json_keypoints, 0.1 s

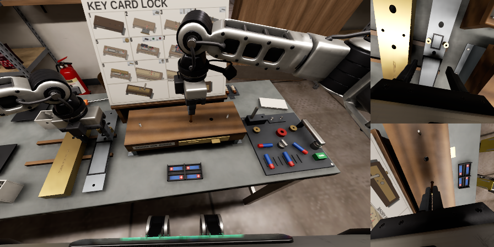R 413 -26 144, 0 0 -100, -99 -10 0, 5. L 376 286 54, -1 -1 -100, 10 -99 1, 72. Base. Head -1 53. Camera 114 -2 468, 60 -1 -80, -2 -100 0
{"right": {"points": [412.8, -26.7, 264.3, 425.2, -25.2, 144.4, 400.6, -27.7, 144.3]}, "left": {"points": [377.1, 286.5, 174.3, 380.9, 240.1, 54.6, 371.6, 331.3, 54.0]}, "base": [0.0, 0.0, 0.000], "head": [-0.022, 0.922]}

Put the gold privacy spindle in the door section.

{"right": {"points": [412.6, -26.7, 247.3, 423.1, -25.4, 127.4, 402.8, -27.5, 127.3]}, "left": {"points": [377.1, 286.5, 174.2, 380.9, 240.1, 54.5, 371.6, 331.3, 53.9]}, "base": [-0.1, 0.0, 0.000]}
